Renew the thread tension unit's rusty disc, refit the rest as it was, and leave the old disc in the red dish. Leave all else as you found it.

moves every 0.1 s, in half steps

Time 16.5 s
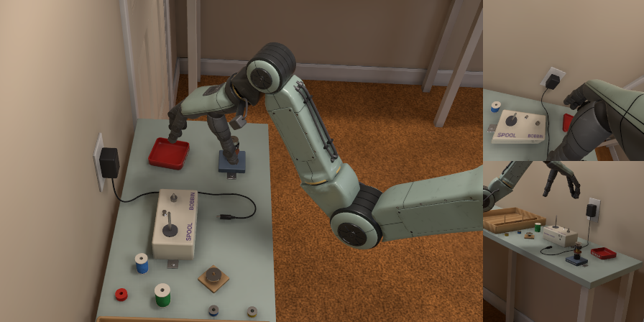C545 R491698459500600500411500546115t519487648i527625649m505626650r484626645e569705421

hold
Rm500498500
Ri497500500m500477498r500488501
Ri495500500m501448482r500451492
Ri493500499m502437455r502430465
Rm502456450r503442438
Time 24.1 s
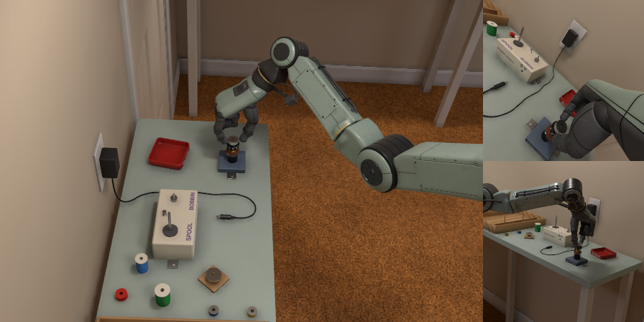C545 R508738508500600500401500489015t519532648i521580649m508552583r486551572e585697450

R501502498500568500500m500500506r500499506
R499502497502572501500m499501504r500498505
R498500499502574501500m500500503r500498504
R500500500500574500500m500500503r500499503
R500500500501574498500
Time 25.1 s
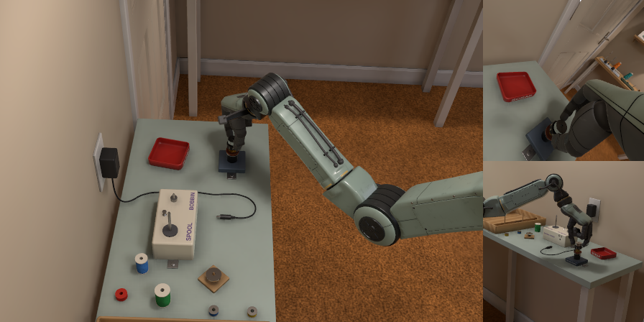C545 R508738508499600500471500596016t519532649i521581650m508552590r486548580e583712428

R500500500501576498500
R498500499501578498500
R498500499499576497500
R498500499499574497500
R500500500499568496500t500503500i500497500
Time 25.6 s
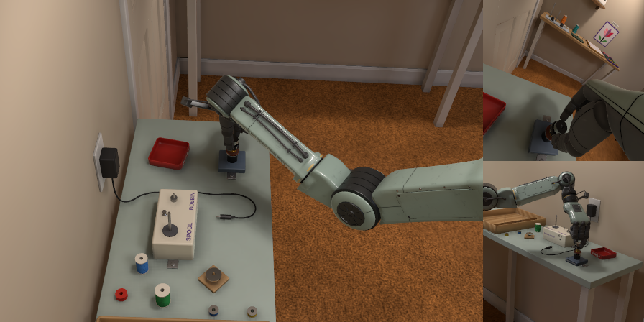C545 R508738508499600500535501594016t519532649i521581650m508552590r486548580e570701430

R498498499499546496500t500506500i500494500
R498496499501522498500i500494500
R500498500500502500500t500501499i500498499
R500500500500484500500t501505498i501494498m500500499r500500499
R500500500500458500500t501510497i501490497m500499496r500500496
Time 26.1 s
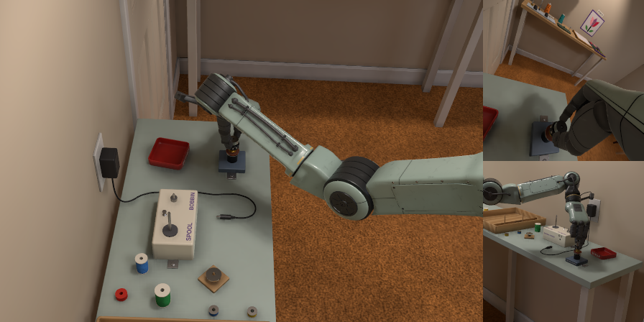C545 R507738508500600500546500589010t520536648i521576650m508552589r486548579e565696431

R500500500500438500500t501513497i502488497
R500498500500428500500m500500496r500500496
R500498500500426500500i502488497m500500496r500500497
R500500500499426502500m500500496r500500497
R500500500499426502500m500500496r500501497
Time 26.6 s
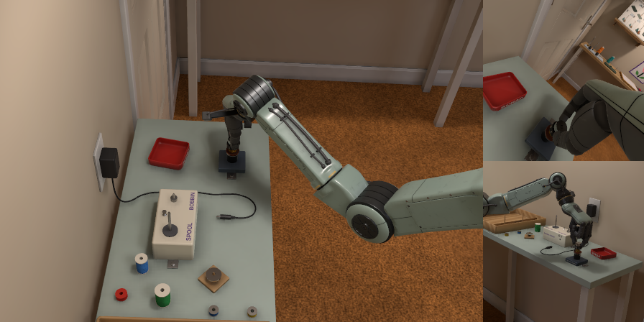C545 R507738508500600500480500598008t519536648i521575650m508552582r487549573e579709428

R500500500499426502500
R500500500500426500500m500500496r500501497
R500500500500428500500
R500500500499428502500m500501497r500501497
R500500500499428502500
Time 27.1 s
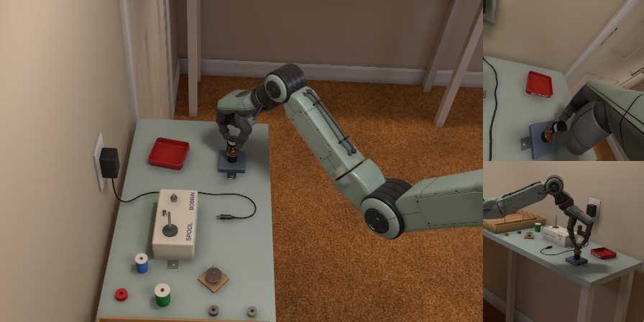C545 R507738508500600501422500562009t519536649i521575650m508552577r486550569e587712433

R500500500497428501500
R500500500498426499500m500502499r500501499
R500500500498424499500
R500500500497428501500
R500500500499434502500
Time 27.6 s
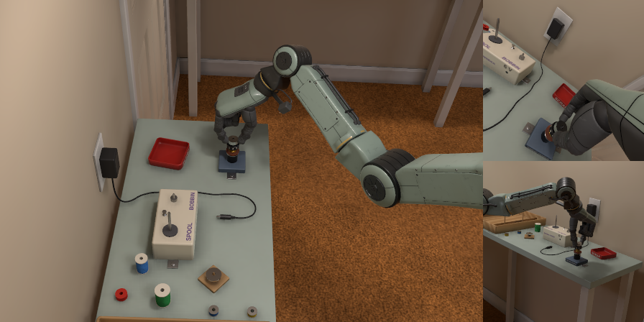C545 R507738508500600500400500498010t520536649i521575650m508554576r486551568e587703445

R500500500500438500500
R500500500498440499500t501511497i501490497
R500500500498450499500t500505499i500496499
R500500500501466498500t499500500i500501500
R500498500501498498500t499500500
